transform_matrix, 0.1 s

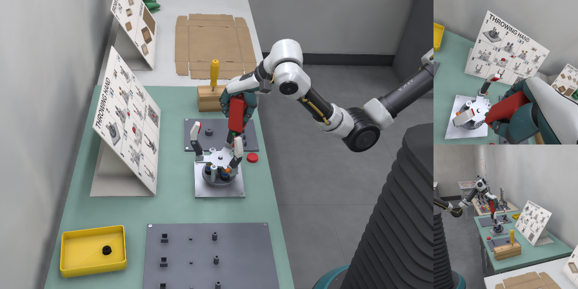R 577 -273 264, -1 1 -100, 81 -59 -1, 35, tips 19 22 124, 20 72 125, 4 72 125, -14 68 121, -28 68 109. Base. Camera 917 653 1013, -22 -72 -66, -97 25 6
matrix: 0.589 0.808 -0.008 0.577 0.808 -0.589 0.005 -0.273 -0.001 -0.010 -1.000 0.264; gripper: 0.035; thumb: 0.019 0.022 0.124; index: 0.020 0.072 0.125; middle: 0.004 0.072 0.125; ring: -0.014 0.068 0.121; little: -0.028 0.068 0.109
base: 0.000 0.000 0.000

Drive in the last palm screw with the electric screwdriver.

matrix: 0.440 0.898 -0.004 0.574 0.898 -0.440 -0.002 -0.272 -0.003 -0.003 -1.000 0.270; gripper: 0.021; thumb: 0.020 0.062 0.108; index: 0.020 0.048 0.119; middle: 0.004 0.059 0.122; ring: -0.013 0.063 0.120; little: -0.028 0.067 0.109
